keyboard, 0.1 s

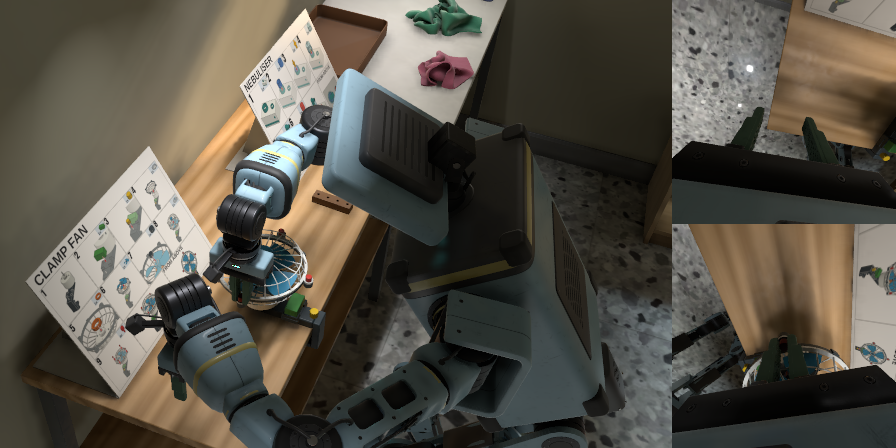R -92 1165 1028, -1 100 0, -94 -1 33, 11. L -164 1151 816, -1 100 0, 34 0 94, 53. Base. Camera 1303, 5 68 73, 100 -8 0

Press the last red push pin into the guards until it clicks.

R> r3 x11
